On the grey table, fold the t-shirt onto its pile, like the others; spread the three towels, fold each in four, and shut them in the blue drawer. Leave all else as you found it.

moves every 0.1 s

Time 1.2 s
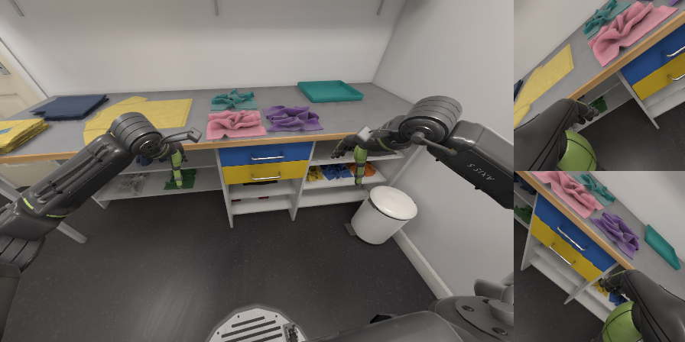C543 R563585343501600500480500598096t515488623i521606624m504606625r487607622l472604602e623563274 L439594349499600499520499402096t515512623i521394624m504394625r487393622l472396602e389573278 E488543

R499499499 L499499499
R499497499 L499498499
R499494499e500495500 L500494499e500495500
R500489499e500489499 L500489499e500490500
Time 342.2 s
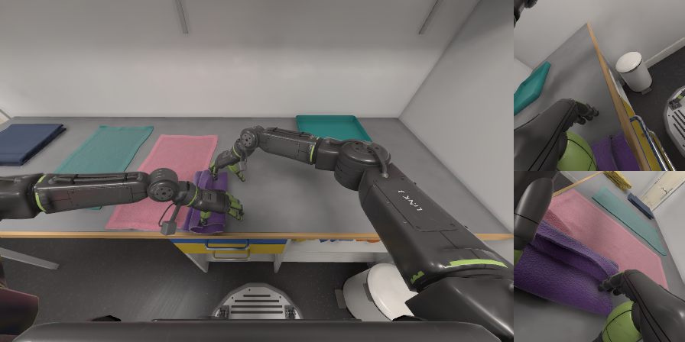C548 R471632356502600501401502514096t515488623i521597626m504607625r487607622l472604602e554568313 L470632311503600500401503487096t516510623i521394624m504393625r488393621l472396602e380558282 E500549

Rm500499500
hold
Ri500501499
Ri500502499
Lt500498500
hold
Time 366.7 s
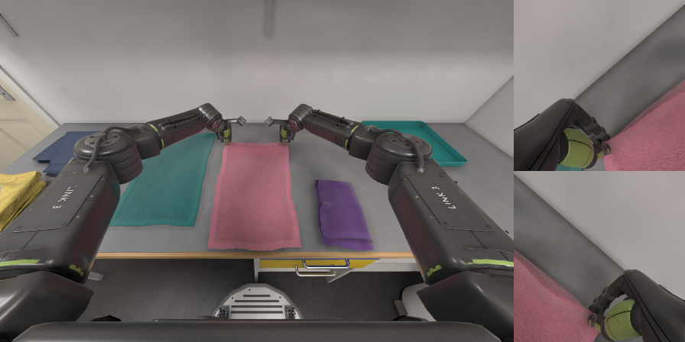C549 R529624403500600505491495600000t516537625i522552626m509552626r487547622l473549609e569562311 L466624402500600504492504400000t515462625i522448626m506447627r488453622l472452609e425561311 E500549

R500475490502499500500e515484498 L501474491502501500500e487484497
R500471488502499500500e516482497 L500472488502502500500e485482497
R500468484502499501500e519482496 L500468484502502499500
R500466480502498501500 L500466480502501499500
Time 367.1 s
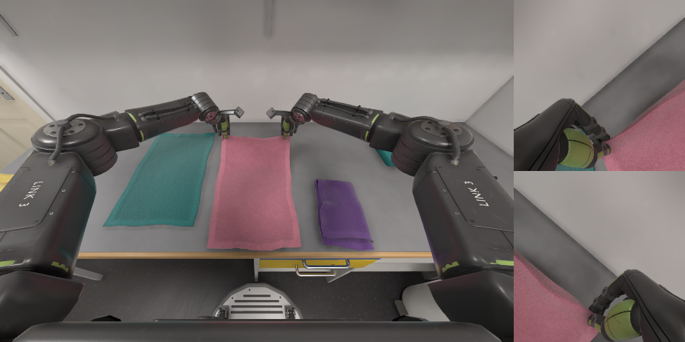C549 R528610397499600508490492599000t516537625i522552626m509552626r487547622l473549609e578553309 L466610397501600508490508401000t515462625i522448626m506447627r488453622l472452609e416552309 E500549

R501466477502498500500 L500466477502501500500
R500467476502498500500 L500467476502502500500e481480491
R500473475502498500500 L500473475502502500500
R500477475 L500477475502502500500
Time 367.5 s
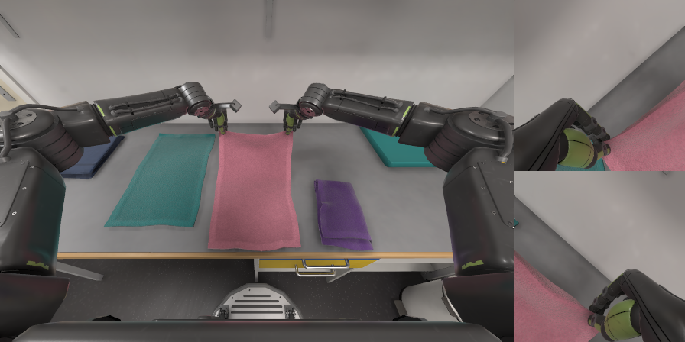C549 R529599387499599512487488598000t516538625i522552626m509552626r487547622l473549609e588546305 L466599387501599512487512401000t515462625i522448626m506447627r488453622l472452609e407546305 E500549

R501482474501499500500 L500481474501501499500
R500481474502498501500 L500481474502501499500
R500483474 L500484474
R500486475501499500500 L501486475501501500500
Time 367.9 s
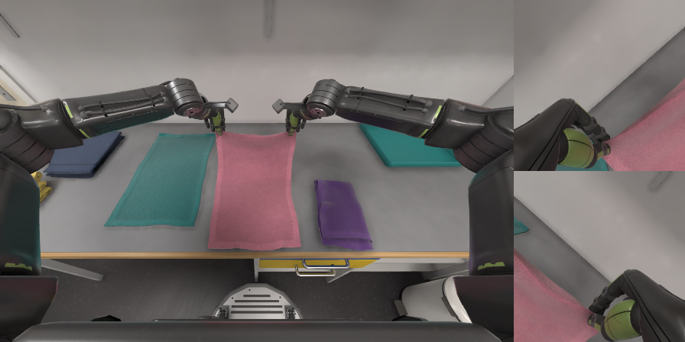C549 R529591376498599514486486598000t516538625i522552626m509552626r487547622l473549609e595543301 L466591376502599514486514402000t515462625i522447626m506447627r488453622l472452609e399542300 E500549

R500489477501499500500 L500489477501501500500
R500491480501499500500 L500491480501501500500e491493492
R500495488 L500494488
L501498495500501500500
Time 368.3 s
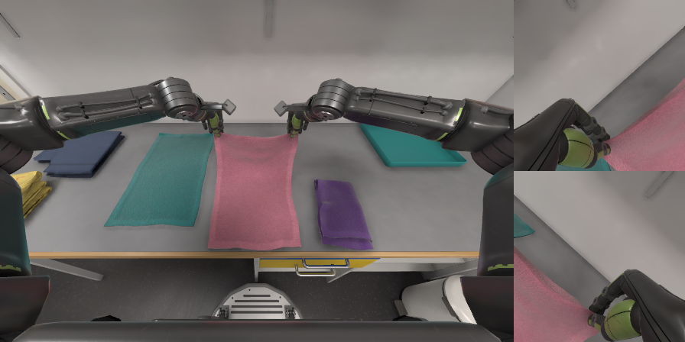C549 R529588370498599516485484598000t516538625i522552626m509552626r487547622l473549609e599541298 L466588369502599516485516402000t515462625i522447626m506447627r488453622l472452609e395540297 E500549

R500499499 L500500499
hold
hold
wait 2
R501498499 L500499500
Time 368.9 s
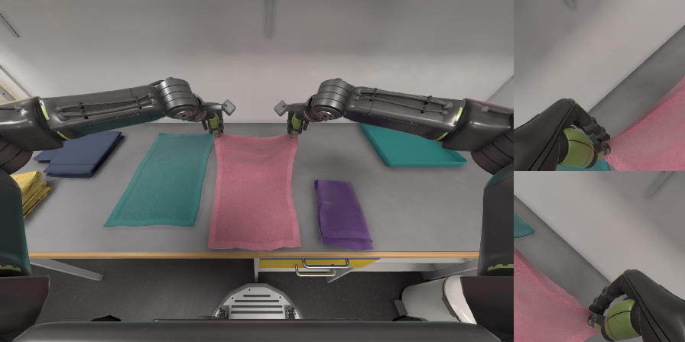C549 R528588370498599515485485598000t516538625i522552626m509552626r487547622l473549609e599541298 L466588369502599515484516402000t515462625i522447626m506447627r488453622l472452609e395540297 E500549

hold
hold
hold
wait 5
B498500500
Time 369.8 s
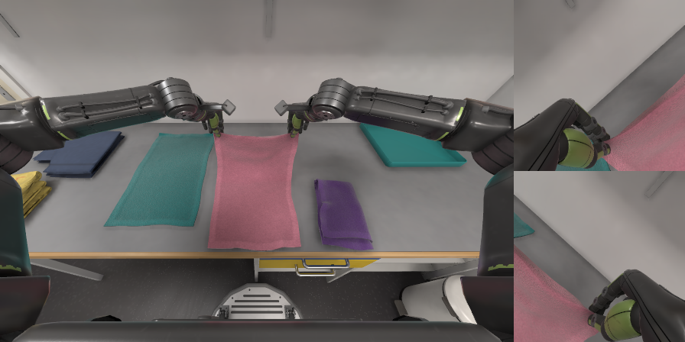C549 R529588370498599515485485598000t516538625i522552626m509552626r487547622l473549609e599541298 L466588370502599515484516402000t515462625i522447626m506447627r488453622l472452609e395540297 E500549

B488500500
B473500500
B459501501
B450501501
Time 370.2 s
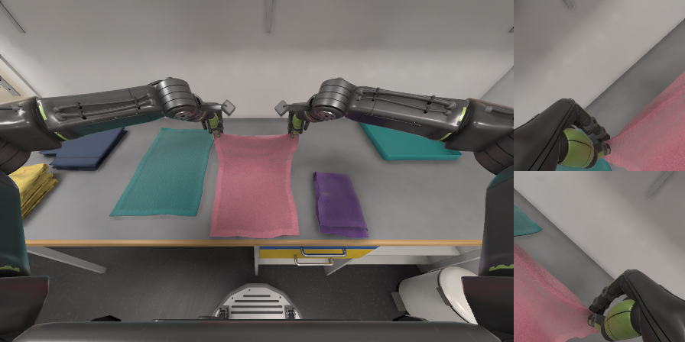C549 R529588368497599515485485598000t516538625i522552626m509552626r487547622l473549609e600541298 L466588368502599515484515402000t515462625i522447626m506447627r488453622l472452609e395539297 E500549

B449501501
B454501500
B468501500
B484500500
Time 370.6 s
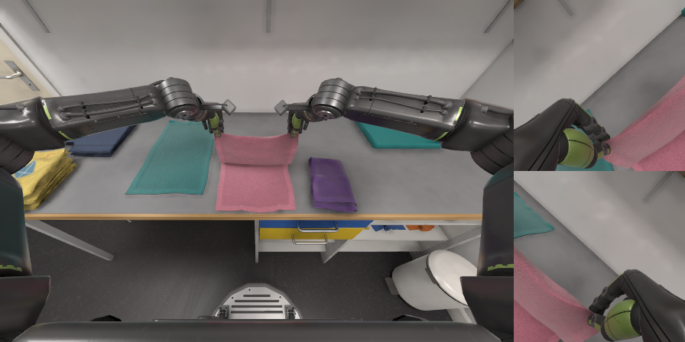C548 R529587371498599516485484597000t516538625i522552626m509552626r487547622l473549609e599542302 L466587371503599516484516403000t516462625i522447626m506447627r488453622l472452609e395540301 E500549

hold
hold
hold
hold
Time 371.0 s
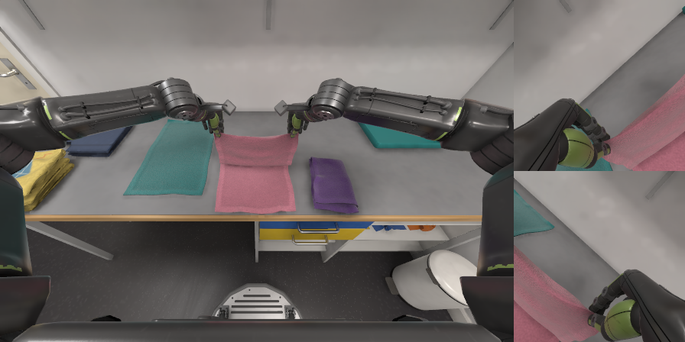C549 R529589370498599515485485598000t516538625i522552626m509552626r487547622l473549609e599541297 L466589370502599515484515402000t516462625i522447626m506447627r488453622l472452609e395540296 E500549

hold
hold
R500499499
hold
